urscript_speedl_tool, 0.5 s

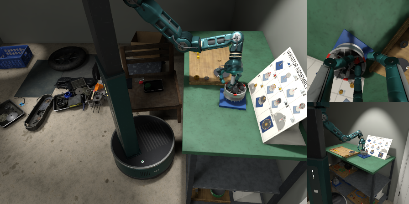R 363 860 940, -1 100 -1, 14 1 99, 33, tips 0 -20 152, 30 17 152, -18 10 152. Base. Camera 964, -4 72 69, 100 6 0

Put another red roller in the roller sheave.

speedl(in_tool([0.025, 0.071, -0.091, 0.00, -0.01, -0.22]), a=5)
rq_move(206)
set_thumb([0.000, -0.005, 0.000])
set_index([-0.021, -0.013, 0.000])
set_middle([-0.005, 0.003, 0.000])
set_base([0.000, 0.000, 0.000])
